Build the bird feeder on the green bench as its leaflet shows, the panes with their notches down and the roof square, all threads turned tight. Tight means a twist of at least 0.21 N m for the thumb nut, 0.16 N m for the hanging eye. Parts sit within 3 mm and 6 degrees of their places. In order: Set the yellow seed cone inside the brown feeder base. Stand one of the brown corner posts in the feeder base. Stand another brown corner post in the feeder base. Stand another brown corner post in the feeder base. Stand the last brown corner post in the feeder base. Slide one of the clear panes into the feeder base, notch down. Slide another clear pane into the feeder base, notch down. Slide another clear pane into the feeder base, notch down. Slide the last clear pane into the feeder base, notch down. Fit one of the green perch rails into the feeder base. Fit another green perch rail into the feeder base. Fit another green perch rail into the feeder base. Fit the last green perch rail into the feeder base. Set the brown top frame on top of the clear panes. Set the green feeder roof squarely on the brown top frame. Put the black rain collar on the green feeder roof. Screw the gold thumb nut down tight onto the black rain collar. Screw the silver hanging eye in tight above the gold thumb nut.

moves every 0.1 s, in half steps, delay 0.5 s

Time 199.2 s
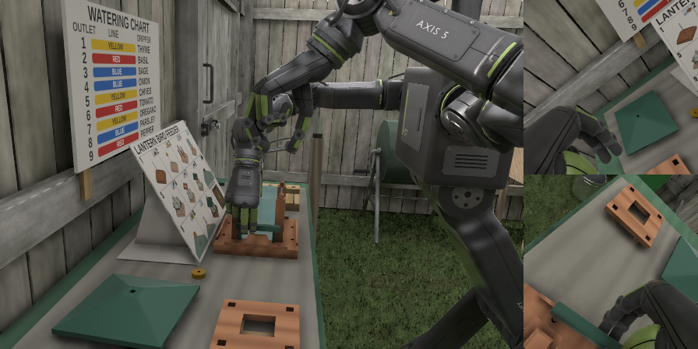C515 R498590471499597526496526403010t514535624i523561625m506560625r490543556l478541551e532520547 L509527399500600501600500492026t515474624i524433625m506433625r490460566l479461560e587509351

R502500504499504502500
R499504504499506502500
R500508503
R502506501 L503498503
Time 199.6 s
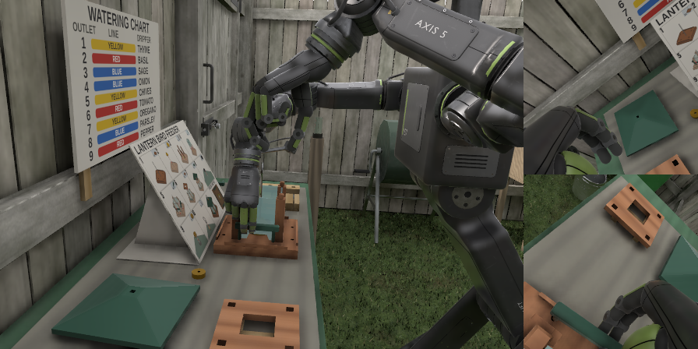C515 R498590471499597526496526403010t514535624i523561625m506560625r490543556l478541551e532520547 L509527399500600501600500492026t515474624i524433625m506433625r490460566l479461560e587509351

R502500501500502500500
hold
R503498503
hold
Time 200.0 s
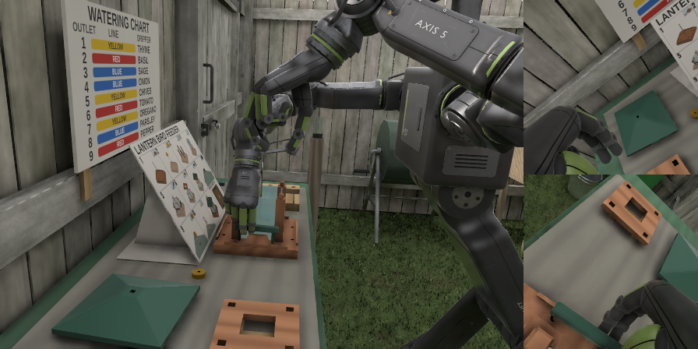C515 R498591471499597525492525403010t514535624i523561625m506560625r490543556l478541551e532520547 L509527399500600501600500492026t515474624i524433625m506433625r490460566l479461560e587509351

hold
hold
R503502503502500501500
R503506503
R503508500
